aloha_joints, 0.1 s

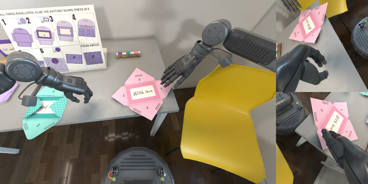R joints 96 50 -87 97 101 -80 -54, 483 -223 69, 6 -34 -94, -16 93 -34, 30, tips 56 103 75, 27 144 97, 4 153 102, -18 145 97, -40 123 85. L joints 71 73 -65 123 95 -68 -30, 382 248 52, -3 17 -99, -24 96 17, 16, tips 15 -32 124, 23 -62 125, 6 -63 125, -10 -40 66, -22 -39 60. Torso joints 186. Base. Head 0 49. Camera 147 0 494, 53 0 -85, 0 -100 0
[1.240, 1.272, -1.135, 2.145, 1.659, -1.192, -0.528, 0.16, 0.015, -0.032, 0.124, 0.023, -0.062, 0.125, 0.006, -0.063, 0.125, -0.010, -0.040, 0.066, -0.022, -0.039, 0.060, 1.669, 0.871, -1.515, 1.701, 1.766, -1.403, -0.934, 0.31, 0.056, 0.103, 0.075, 0.027, 0.144, 0.097, 0.004, 0.153, 0.102, -0.018, 0.145, 0.097, -0.040, 0.123, 0.085, 0.186, 0.000, 0.000, 0.000, -0.001, 0.851]

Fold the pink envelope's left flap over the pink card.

[1.241, 1.271, -1.136, 2.145, 1.658, -1.194, -0.525, 0.17, 0.019, -0.033, 0.124, 0.024, -0.066, 0.126, 0.007, -0.064, 0.126, -0.010, -0.040, 0.065, -0.022, -0.039, 0.060, 1.669, 0.871, -1.514, 1.702, 1.766, -1.403, -0.934, 0.31, 0.056, 0.104, 0.075, 0.027, 0.144, 0.097, 0.004, 0.153, 0.102, -0.018, 0.145, 0.097, -0.040, 0.123, 0.085, 0.186, 0.000, 0.000, 0.000, -0.001, 0.850]
